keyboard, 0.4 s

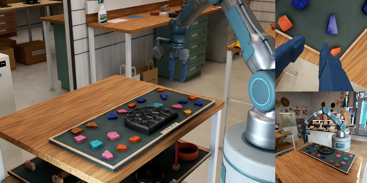R 163 539 1591, -8 100 2, -93 -8 36, 36. Base. Camera 1516, 0 35 93, 100 1 0

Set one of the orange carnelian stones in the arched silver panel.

> a49 f34 w53 i1 e28 j1
